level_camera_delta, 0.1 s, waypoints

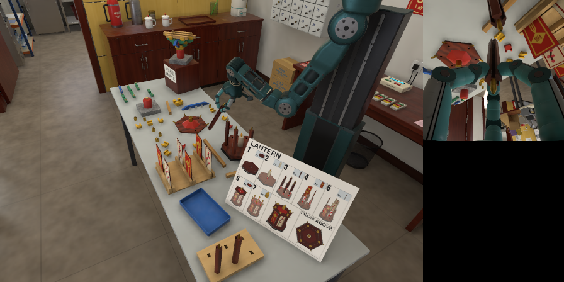R 66 648 1072, -41 91 4, -71 -29 -64, 13, tips 0 -15 151, 13 8 151, -13 7 151. Base. Camera 896, 1 62 78, 100 -2 0

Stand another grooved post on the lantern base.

R561531534503468458498t500523487i472484479m529484478 B501500500
